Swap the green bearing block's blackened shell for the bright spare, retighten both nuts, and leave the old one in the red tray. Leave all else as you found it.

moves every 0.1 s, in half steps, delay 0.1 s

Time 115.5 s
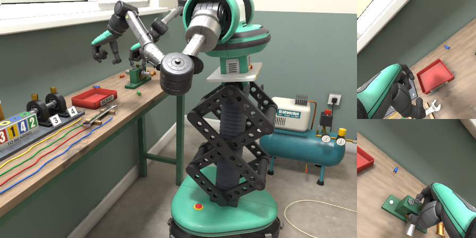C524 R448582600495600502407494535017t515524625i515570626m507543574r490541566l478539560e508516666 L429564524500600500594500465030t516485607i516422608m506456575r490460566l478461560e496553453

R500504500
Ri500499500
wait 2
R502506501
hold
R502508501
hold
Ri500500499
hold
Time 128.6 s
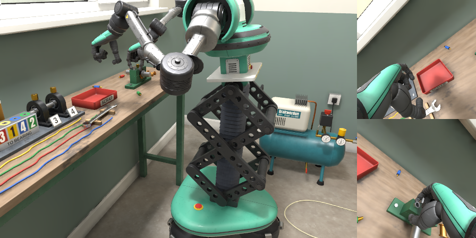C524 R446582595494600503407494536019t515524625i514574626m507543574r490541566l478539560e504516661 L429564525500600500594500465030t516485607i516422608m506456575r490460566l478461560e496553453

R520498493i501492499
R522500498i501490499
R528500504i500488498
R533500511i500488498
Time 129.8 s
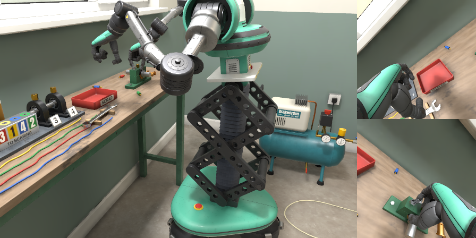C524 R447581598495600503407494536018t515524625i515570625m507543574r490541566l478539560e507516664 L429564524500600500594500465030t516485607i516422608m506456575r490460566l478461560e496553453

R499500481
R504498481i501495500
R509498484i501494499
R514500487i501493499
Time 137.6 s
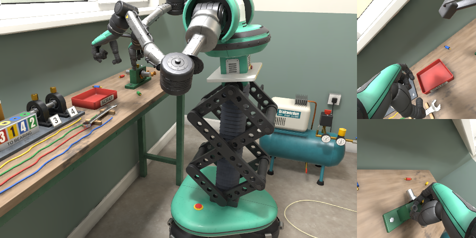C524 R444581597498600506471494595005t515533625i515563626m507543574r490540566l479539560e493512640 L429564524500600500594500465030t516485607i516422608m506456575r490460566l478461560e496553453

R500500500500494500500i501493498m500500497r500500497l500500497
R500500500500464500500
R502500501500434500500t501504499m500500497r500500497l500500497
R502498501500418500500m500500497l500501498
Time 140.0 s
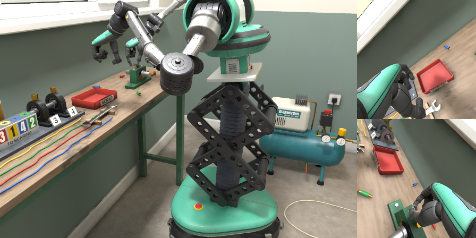C524 R444577597494600498405494470004t515533624i515561625m507543569r490541561l478540555e516502671 L429564524500600500594500465030t516485607i516422608m506456575r490460566l478461560e496553453

R514500487500506500500
R530502471500514500500
R551506450500524500500e472500473
R563516437502530501500e455502457
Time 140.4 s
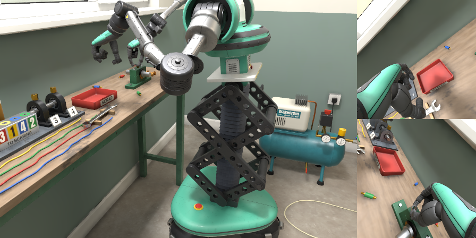C524 R448577593494600498403494477004t515533624i515561625m507543569r490541561l478540555e515502670 L429564525500600500594500465030t516485607i516422608m506456575r490460566l478461560e496553453

R558542441502524501500
R544570454500514500500
R530586471
R522586480501502498500
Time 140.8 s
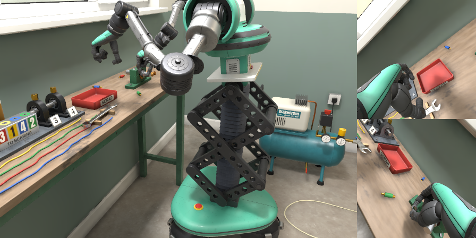C524 R459588582493600500401493492004t515533624i515561625m507543569r490541561l478540555e506506662 L429564524500600500594500465030t516485607i516422608m506456575r490460566l478461560e496552453

R513568489
R506546494500500500500
R503528499
R502516501
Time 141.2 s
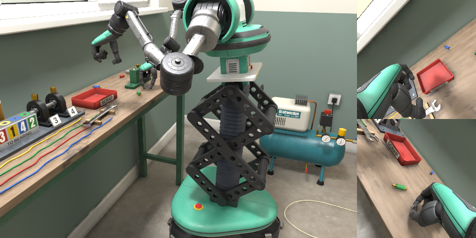C524 R461601580494600500400494492004t515533624i515561625m507543569r490541561l478540555e501516657 L429564524500600500594500465030t516485607i516422608m506456575r490460566l478461560e496552453

R500508500
hold
hold
hold
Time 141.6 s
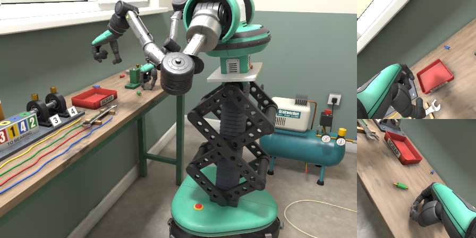C524 R461602580494600500400494492004t515533624i515561625m507543569r490541561l478540555e501517657 L430564524500600500594500465030t516485607i516422608m506456575r490460566l478461560e496552453

Rt500503500i500498500
Rt501500500i500501500
Rt500499500
Rt500498500i500501500
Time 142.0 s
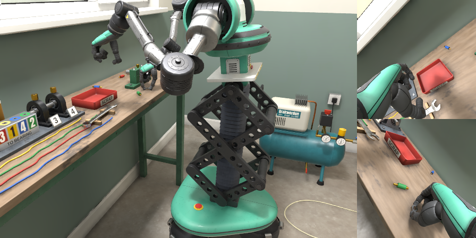C524 R461602580494600500400494492005t515533624i515562626m507543569r490541561l478540555e501517657 L430564524500600500594500465030t516485607i516422608m506456575r490460566l478461560e496553453

Rt500497500i500502500
Rt500496500i499503500
Rt501491500i500506499m500500502r500500502l500500501
Rt501490501i500505500l501499503
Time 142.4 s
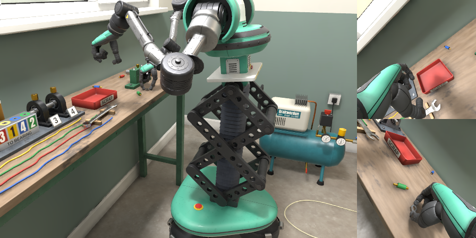C524 R461602580494600500400494492008t515531624i515565626m507543569r490541561l478540555e501517657 L429564524500600500594500465030t516485607i516422608m506456575r490460566l478461560e496553453

Rt501489501m500499503r500500502
Rt500489501m499500502r500500502l501499503
Rt500490501m499500502r500500502
R504502500t500491502m500500502r500500502
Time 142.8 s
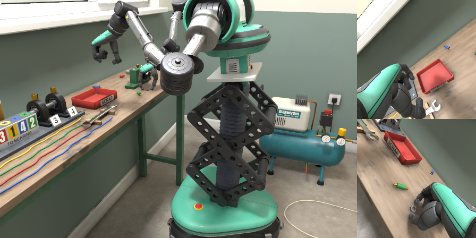C524 R461602580494600500400494493015t515526623i515569626m506543572r490540564l479539559e501517657 L429564524500600500594500465030t516485607i516422608m506456575r490460566l478461560e496553453

R503500502m500501502
R502496501
R502488501
R500472500
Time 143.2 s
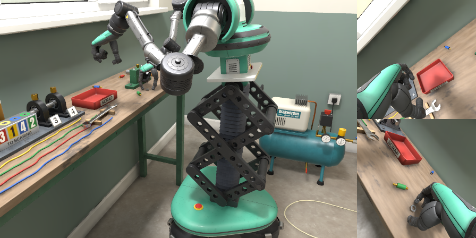C524 R461601580494600500400494492023t515519625i515569626m506544574r490540566l479539559e501517657 L429564524500600500594500465030t516485607i516422608m506456575r490460566l478461560e496553453

R500448500t500504500
R500420500t500506499
R499404502500502500500
R499402502500506500500
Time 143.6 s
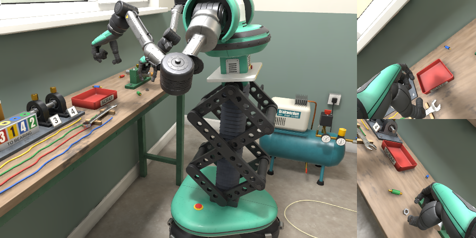C524 R461588580494600500400494493019t515522625i515569626m506544574r490540566l479539559e503511659 L429564524500600500594500465030t516485607i516422608m506456575r490460566l478461560e496553453

R495418509500524500500e509450496
R487448523500552500500e491468475
R479474534500578500500
R474492543500594500500
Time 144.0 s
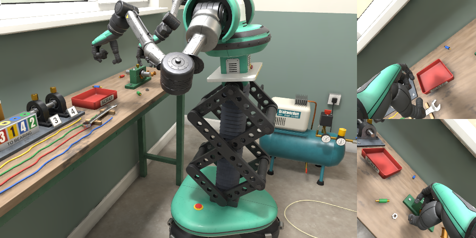C524 R459574584494600501404494527018t515524624i515569626m506544574r490540566l479539559e503501656 L429564524500600500594500465030t516485607i516422608m506456575r490460566l478461560e496552453

R472502546500604500500
R472504546502606501500
R474504547503606499500e469518446
R474506547501606498500e478486442
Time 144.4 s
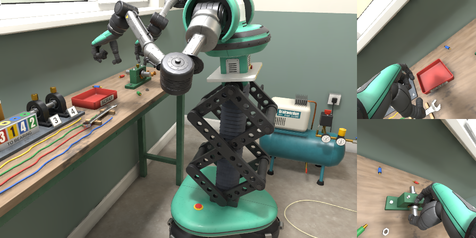C524 R454574593496600505440494580018t515524624i515569626m506544574r490540566l479539559e498504648 L429564524500600500594500465030t516485607i516422608m506456575r490460566l478461560e496552453

R471504548502606501500e482478442
R471500548502604501500e485492453
R478504540500588500500e487504463
R482500531500564500500e492496470
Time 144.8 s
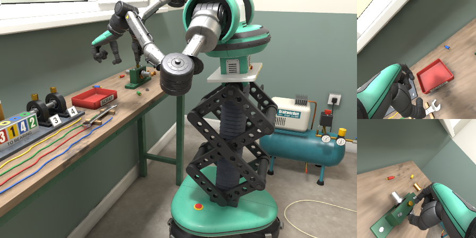C524 R448575603501600506512494599018t515524624i515569626m506544574r490540566l479539559e494502638 L429564524500600500594500465030t516485607i516422608m506456575r490460566l478461560e496553453

R492500518502538501500
R498500508502516501500
R499500502500504500500
hold
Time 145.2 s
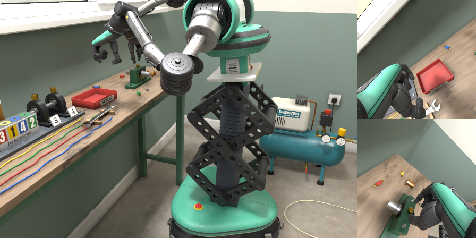C524 R446575606502600506536493593018t515524624i515569626m506544574r490540566l479539559e493502634 L429564524500600500594500465030t516485607i516422608m506456575r490460566l478461560e496553453

hold
Rt500499500i499503500m500500501
Rt499485502i500519499m499503511r500501504l500500501
Rt499463498i501540493m498527535r499507527l500499515
Rt500450487i503549485m497564538r497544548l497519540
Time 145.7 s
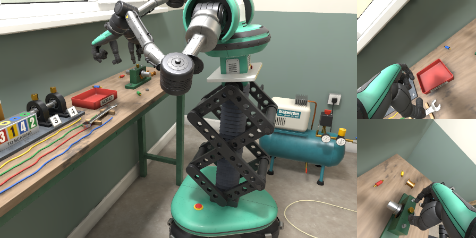C524 R446575606502600506536494593033t515515626i515582625m506545582r491541569l479539561e493502634 L429564524500600500594500465030t516485607i516422608m506456575r490460566l478461560e496553453

Rt499458483i503539483m499578519r492578536l492561539
Rt498476485i504520489m500555500r498574511l488583508
Rt501490492i504509494r503542493l492561487
Rt501496495m500510495r504515493l500525484
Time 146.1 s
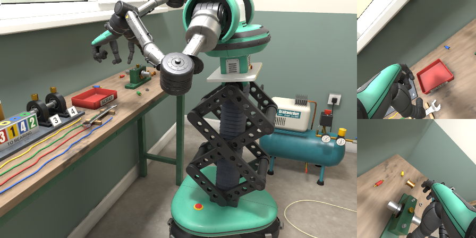C524 R446575606502600506536494593096t514468611i519627609m504620613r484611614l471596604e493502634 L429564524500600500594500465030t516485607i516422608m506456575r490460566l478461560e496553453

Rm500506497r502510495l502508492
R500504500496500503500t500507506i500493506m500496505r501499503l503496504
R502512501491500504500t500512509i500487510m500489509r500492508l502494506
R501524503489500503500t500511509i500487510m500488510r500489509
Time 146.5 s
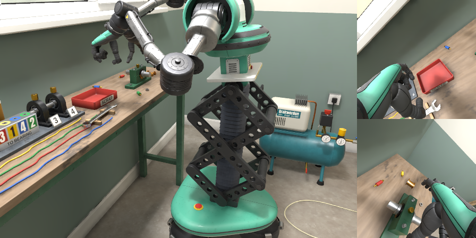C524 R446575606502600505536495593096t515465608i521628608m504629610r487627607l470621589e493502634 L429564524500600500594500465030t516485607i516422608m506456575r490460566l478461560e496553453

R499536502t500509506i500494504m500495504r500495504l501495504
R500542500497498501500i500495503m500495503r500495503l500496503
R498542499t500501501i500499500m500499500r500497502
R500538500t500494496i500498502m500498501
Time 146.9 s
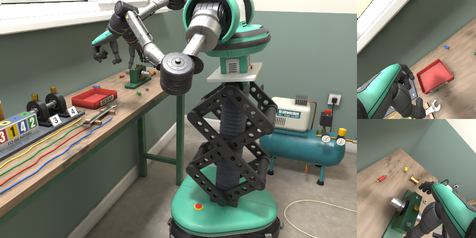C524 R446582606500600500535500594096t515478618i521616618m504617619r487617615l472613596e493505636 L429564525500600500594500465030t516485607i516422608m506456575r490460566l478461560e496553453

R500530500t500494496m500498502
R500518500t500501500
Rm500499501
Rt500505503
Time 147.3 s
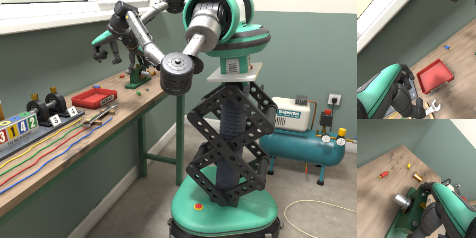C524 R446589606500600500535500594096t515475616i521615619m504615621r487615617l472612597e492509636 L429564524500600500594500465030t516485607i516422608m506456575r490460566l478461560e496553453

Ri500496501m500498500r500496502l500496503
Rt500499499i500498500m500500499r500501500l500500501
Rt500504502i500499501m500495503r500495503l500495504
Ri500501500m500496503r500495503l500495504
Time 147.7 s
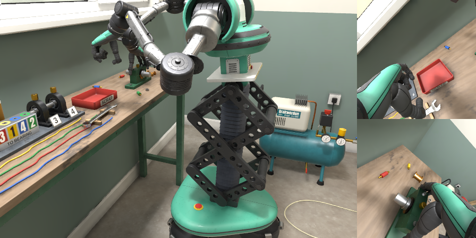C524 R446589606500600500535500594096t515479618i521613619m504613621r487613618l472610598e492509636 L429564524500600500594500465030t516485607i516422608m506456575r490460566l478461560e496553453

Rt500503502i500501500m500496503r500494503l500496503
Rt500501501i500500499m500495502r500495502l500495503
Rt500504503m500499500r500495501l500496503
Rt500505503r500499500
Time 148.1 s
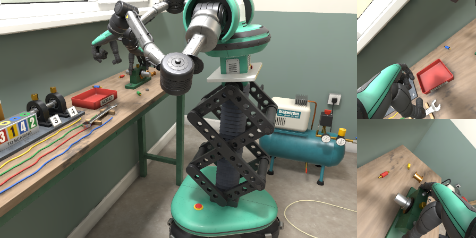C524 R446589606500600500535500594096t515482620i521615619m504610624r487608621l472605602e492509636 L429564524500600500594500465030t516485607i516422608m506456575r490460566l478461560e496553453

Rt501507503i500501500r500501500
Rt501510503i500498501m500496501l500504498
Rt500521505i500491503m500491502r501499500
Rt500533505i499485505m500487502r501494501
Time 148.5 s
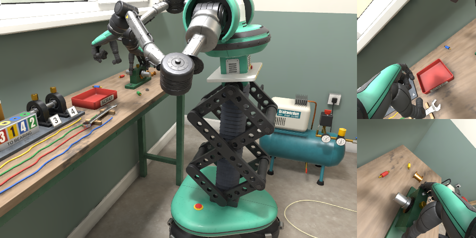C524 R446589606500600500535500594096t515485622i521616618m504611623r487608621l472601604e492509636 L429564524500600500594500465030t516485607i516422608m506456575r490460566l478461560e496553453

Rt500533504i499485505m500485502r501493502
Rm500485502r501499501
Rm500484502r501502500
Rr501501500
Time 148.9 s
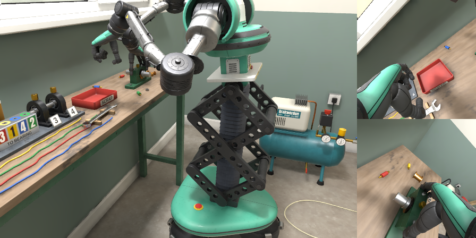C524 R446588606500600500535500594096t515492624i521612620m504611624r487604623l472604602e492509636 L429564524500600500594500465030t516485607i516422608m506456575r490460566l478461560e496553453

Rt500528503r501498500
R501500503
R501496503
R501488503r501502500
R501476503
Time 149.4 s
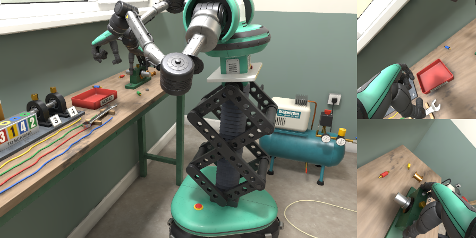C524 R446588606500600499535501594096t515491624i521612620m504611624r487603622l472604602e492509636 L429564524500600500594500465030t516485607i516422608m506456575r490460566l478461560e496553453

R501460503
R501450503t499528503i500487504m500483502r501497500
R502446505
R506446510
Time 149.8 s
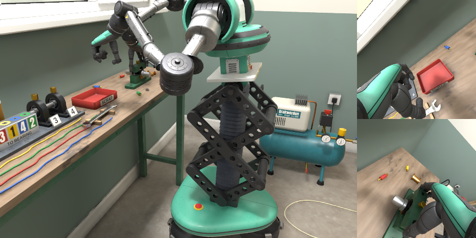C524 R446582606500600500535501594096t515491624i521612620m504611624r487604623l472604602e493505637 L429564524500600500594500465030t516485607i516422608m506456575r490460566l478461560e496553453

R516454525t499529503r501504499
R528464548
R543488575t501537503i500489504m500492501r500497500l500498501 L504500509
R552498596i500492503r500496501l500497502e544466566 L507502529
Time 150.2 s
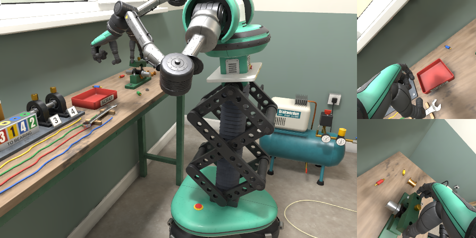C524 R448573608499600499534501594095t515487623i521600623m504595626r488605622l472604602e496500642 L429564523500600500594500465030t516485607i516422608m506456575r490460566l478461560e496553453

R547504588t503538498i500488504m500492499r500496501l500496502e541462550 L510502544
R528502557504502497500t503538497i500490503r500497500l500494503 L505500528
Rt499531495r500498500 L501498510
Rt501523490i500482497m500481498l500493503
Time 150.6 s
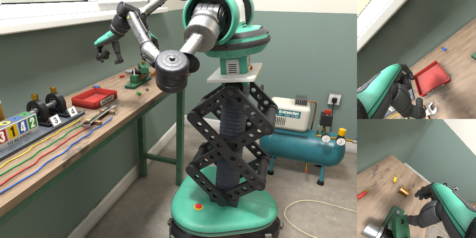C524 R456573624499600499535501594045t517528625i521588628m504587625r488600623l472599605e504494653 L430564530500600500594500465030t516485607i516422608m506456575r490460566l478461560e493551454

Rt498496501i500514496m500497500r500500499l501500500
R501498498500500500500i500517496m500496500r500498499l500497501 B500500500
R501500503t498488505i500512498m500497501r500498499l500495502
Rt499497501i500498499m500496500r500496500l500498501
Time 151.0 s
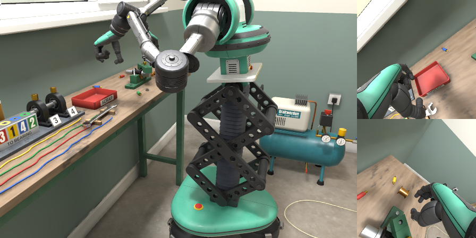C524 R456573624500600500535500594036t516534623i521592626m504579625r488598622l472594607e504494653 L430565529500600500594500465030t516485607i516422608m506456575r490460566l478461560e493551454

Rt500501500i500495500m500495500r500495500l500495501
Ri500494500m500495500r500495500l500495500
Ri500494500r500495500l500495500
Ri500494500m500495500r500495500l500495500
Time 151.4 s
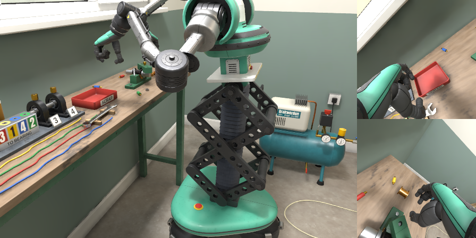C524 R456573624500600500535500594034t515532624i521589625m504572625r488593622l472587609e504494653 L430565530500600500594500465030t516485607i516422608m506456575r490460566l478461560e493551454

Ri500494500m500495500r500495500l500494500
Ri500495500m500495500r500495500l500494500
Rt500496500i500495500m500495500r500495500l500495500
Ri500495500m500495500r500495500l500494500
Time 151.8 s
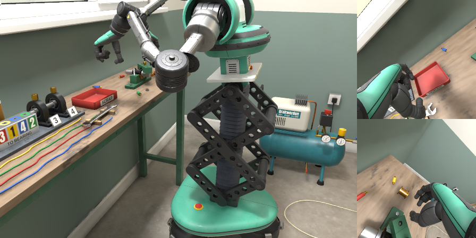C524 R456573624500600500535500594026t515532624i521581625m504566625r488586622l472580609e504494653 L430565530500600500594500465030t516485607i516422608m506456575r490460566l478461560e493551454

Ri500495500m500495500r499495500l500494500
Rt500497500i500495500m500495500r499495500l500495500
Ri500495500m500495500r500495500l500495500
Rt500498500i500496500m500495500r500495500l500495500
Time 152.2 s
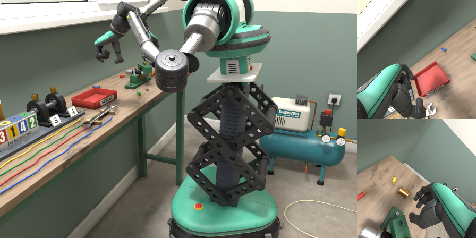C524 R456573624500600500535500594024t515528624i521575625m504560625r487580622l472573609e504494653 L430565530500600500594500465030t516485607i516422608m506456575r490460566l478461560e493551454

Rt500498500i500496500m500495500r500495500l500495500
Ri500496500m500495500r500495500l500495500
Ri500496500m500495500r500495500l501495500
Rt500499500i500496500r500495500l501495500
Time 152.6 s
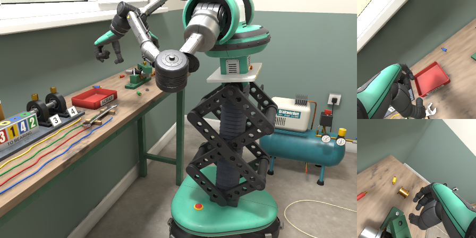C524 R456573624500600500535500594021t515526624i521569625m504554625r487574622l472566609e504494653 L430565530500600500594500465030t516485607i516422608m506456575r490460566l478461560e493551454

Ri500496500r500495500l500495500
Ri500496500r500495500l500495500
Ri500496500r500495500l500495500
Ri500495500r500495500l500495500
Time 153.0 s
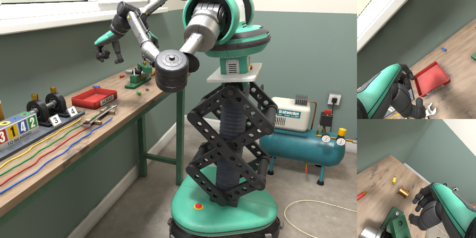C524 R456573624500600500535500594018t515525624i521564625m504550625r487567622l472560609e504494653 L430565530500600500594500465030t516485607i516422608m506456575r490460566l478461560e493551454

Ri500495500r500495500l500495500
Ri500495500r500495500l500496500
Ri500495500r500495500
Ri500495500r500495500
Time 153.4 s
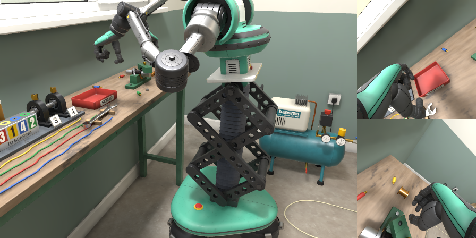C524 R456573624500600500535500594015t515525624i521558625m504550625r487561622l472554609e504494653 L430565530500600500594500465030t516485607i516422608m506456575r490460566l478461560e493551454

Ri500495500r500495500
Rt500503500i500495500r500494500
Rt501516497i500494497m500497498r500495500
Rt500504501i500498500m499500500r500498500
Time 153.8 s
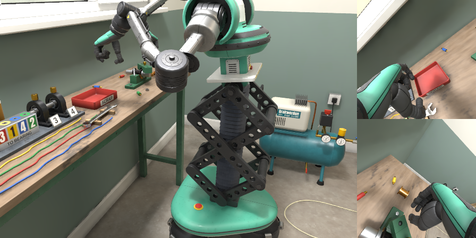C524 R456573624500600500535500594011t515525624i521553626m504550625r487554622l472553609e504494653 L430565530500600500594500465030t516485607i516422608m506456575r490460566l478461560e493551454

Rt500505501m500501501r500498500
Rt500502501m500502501
R500496500t500499500i500510500m500511500r500511500l500510500
R500492500t500492500i500515500m500516500r500518501l500515500
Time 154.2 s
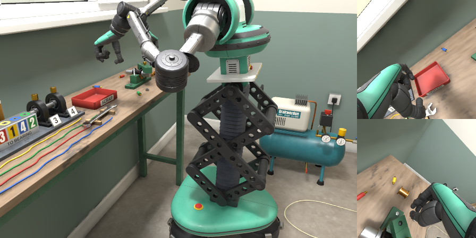C524 R456573624500600500535500594002t515534624i521551626m504550626r487551622l472553609e504494653 L430565530500600500594500465030t516485607i516422608m506456575r490460566l478461560e493551454

R501486498501498498500t500486500i500519500m500519501r500520500l500520500
R500484496501494498500t500483500i500517500m500518500r500517499l500515501
R500486488500486500500t500482500i500520500m500517500r500517499l500519500
R499490481500476500500t500482500i500520500m500515500r501514500l500518499
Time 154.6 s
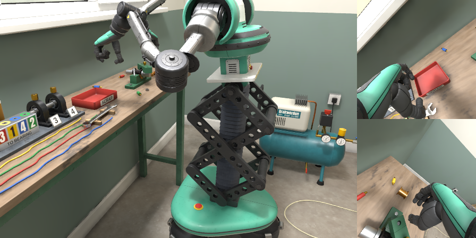C524 R456571624500600500533500594034t515521624i521570626m504571626r487573622l472573610e504493653 L430565530500600500594500465030t516485607i516422608m506456575r490460566l478461560e493551454

R498496476500468500500t500482500i500520499m500518500r500517500l501517496
R498498471500464500500t500485500i500517499m500520499r500515499l501514495
R498500471500464500500t500483498i500517498m500520499r500519499l500513493
R499500474500464500500t500483495i500516495m500519496r500519496l499514492
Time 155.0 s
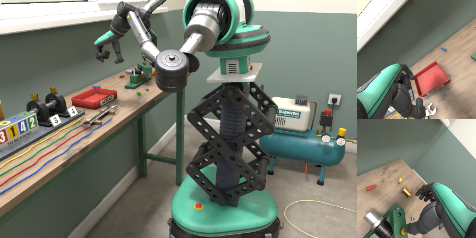C524 R456570619500600500512500599081t515499625i521596625m504594626r487594622l473594607e504491652 L430565530500600500594500465030t516485607i516422608m506456575r490460566l478461560e493551454

R499500474500462500500t500484493i500514493m500514494r500518494l500514491
R500500472500462500500t499484491i500513492m500514492r500515492l499516488
R498500471500464500500i500512492m500510493
R498500471500464500500t497494496i501510493r500505496
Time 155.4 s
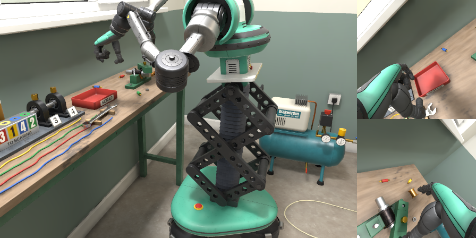C524 R456570613500600501485499599096t515478618i521612621m504615619r487617616l473612597e504490651 L430565530500600500594500465030t516485607i516422608m506456575r490460566l478461560e493551454

R497500473498464499500t501498498i501506494r500502498l499503497
R498500476498468499500i500501498
R498502483500476500500
R500506488500486500500l500502498
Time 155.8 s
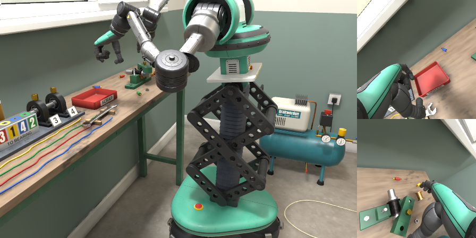C524 R455570607501600500458500591096t515473614i521622614m504621615r487622612l472617593e505489650 L430565530500600500594500465030t516485607i516422608m506456575r490460566l478461560e493551454

R500504496500494500500
hold
Rt501500500
hold
R500500500
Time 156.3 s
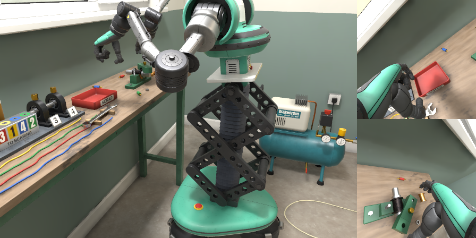C524 R455571606500600501454500589096t515472614i521621614m504621615r487622612l472617592e505489650 L430565530500600500594500465030t516485607i516422608m506456575r490460566l478461560e493551454

R500504500t500504503i500495503m500496503r500496503l500495504
R500512500499500502500t500505503
R500520500t500504503i500496503m500496503r500496503
R503528499i500498502m500497502r500497503
R503534499500498500500t500502501m500498502r500498502
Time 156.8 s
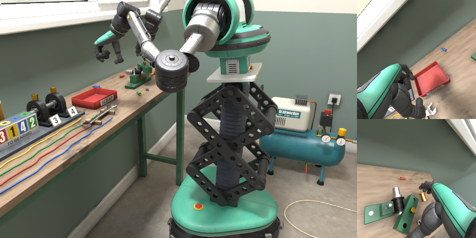C524 R455573606500600500454500589096t515476617i521616617m504618618r487618614l472610598e504490650 L430565530500600500594500465030t516485607i516422608m506456575r490460566l478461560e493551454

R500536500t500502501m501500500e491510492
R500536500t500509503i500494502m500497501
R500536500t501500500i500499501m500499501e489522499
R501532498t500498499i500501500m500500501e488536505
